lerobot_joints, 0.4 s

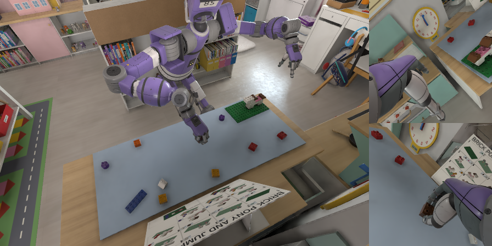R joints 126 89 -103 126 57 -55 49, 465 -339 88, 0 0 -100, 100 -2 0, 26, tips 15 25 124, 23 66 125, 5 65 125, -10 42 56. L joints 65 69 -15 115 77 -77 5, 500 311 162, 0 0 -100, -90 43 0, 71, tips 15 12 123, 15 -104 124, 6 -44 74, -10 -41 66. Torso joints 325. Base. Camera 789 -665 753, -51 38 -77, 65 76 -5
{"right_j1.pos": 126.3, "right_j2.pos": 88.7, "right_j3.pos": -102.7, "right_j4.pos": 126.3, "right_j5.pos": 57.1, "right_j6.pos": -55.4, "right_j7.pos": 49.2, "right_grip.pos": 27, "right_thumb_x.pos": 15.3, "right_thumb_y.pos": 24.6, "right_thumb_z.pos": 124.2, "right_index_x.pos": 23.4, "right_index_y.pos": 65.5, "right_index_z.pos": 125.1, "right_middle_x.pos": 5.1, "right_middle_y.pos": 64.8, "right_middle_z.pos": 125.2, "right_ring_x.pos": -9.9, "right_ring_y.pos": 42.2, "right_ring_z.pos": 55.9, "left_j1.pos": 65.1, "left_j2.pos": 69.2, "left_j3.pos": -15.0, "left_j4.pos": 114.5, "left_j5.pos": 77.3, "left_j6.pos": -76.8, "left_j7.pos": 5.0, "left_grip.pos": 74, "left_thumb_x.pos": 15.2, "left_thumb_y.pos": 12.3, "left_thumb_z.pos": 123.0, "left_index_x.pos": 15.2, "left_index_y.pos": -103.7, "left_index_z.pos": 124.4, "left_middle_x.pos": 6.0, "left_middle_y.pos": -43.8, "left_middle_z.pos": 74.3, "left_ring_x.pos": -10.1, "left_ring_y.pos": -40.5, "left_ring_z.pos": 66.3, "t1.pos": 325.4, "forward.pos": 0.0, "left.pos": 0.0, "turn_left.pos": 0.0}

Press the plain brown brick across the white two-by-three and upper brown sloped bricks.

{"right_j1.pos": 130.5, "right_j2.pos": 73.9, "right_j3.pos": -104.8, "right_j4.pos": 134.2, "right_j5.pos": 51.0, "right_j6.pos": -69.1, "right_j7.pos": 73.4, "right_grip.pos": 11, "right_thumb_x.pos": 18.1, "right_thumb_y.pos": 55.2, "right_thumb_z.pos": 113.4, "right_index_x.pos": 21.4, "right_index_y.pos": 51.2, "right_index_z.pos": 120.6, "right_middle_x.pos": 5.2, "right_middle_y.pos": 49.7, "right_middle_z.pos": 118.8, "right_ring_x.pos": -9.9, "right_ring_y.pos": 41.5, "right_ring_z.pos": 56.3, "left_j1.pos": 65.1, "left_j2.pos": 69.2, "left_j3.pos": -14.9, "left_j4.pos": 114.5, "left_j5.pos": 77.4, "left_j6.pos": -76.8, "left_j7.pos": 4.9, "left_grip.pos": 74, "left_thumb_x.pos": 15.0, "left_thumb_y.pos": 12.0, "left_thumb_z.pos": 123.1, "left_index_x.pos": 15.1, "left_index_y.pos": -105.7, "left_index_z.pos": 124.2, "left_middle_x.pos": 6.0, "left_middle_y.pos": -43.8, "left_middle_z.pos": 74.2, "left_ring_x.pos": -10.1, "left_ring_y.pos": -40.6, "left_ring_z.pos": 66.2, "t1.pos": 325.2, "forward.pos": 0.0, "left.pos": 0.0, "turn_left.pos": 0.0}
